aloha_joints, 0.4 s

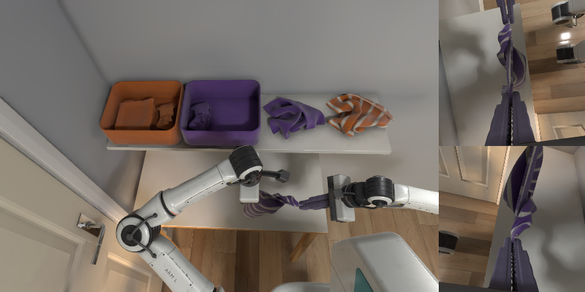R joints 94 38 -83 118 -84 60 -11, 402 27 975, 11 59 -80, 99 -1 13, 3. L joints 121 49 -86 110 -66 100 -26, 402 192 1080, 13 -8 -99, -99 0 -13, 3. Torso joints 298. Base. Camera 61 202 1923, 51 11 -86, 6 -99 -8
[2.111, 0.861, -1.510, 1.914, -1.150, 1.751, -0.455, 0.03, 1.645, 0.661, -1.449, 2.061, -1.460, 1.049, -0.192, 0.02, 0.298, 0.000, 0.000, 0.000]

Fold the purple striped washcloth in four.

[2.192, 0.705, -1.576, 1.766, -1.076, 1.833, -0.452, 0.04, 1.419, 0.726, -1.415, 2.048, -1.432, 0.793, -0.361, 0.04, 0.298, 0.000, 0.000, 0.000]
